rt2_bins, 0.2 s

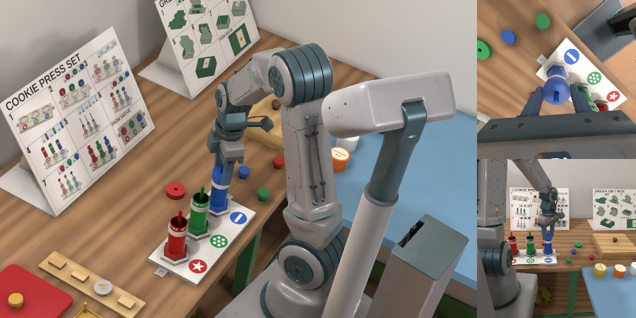R 397 -151 129, 0 0 -100, -82 57 0, 48. Base. Camera -344 1018 1367, 39 -65 -65, -78 -61 13

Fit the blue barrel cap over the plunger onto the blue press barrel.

0 128 128 129 128 128 56 166 128 128 128
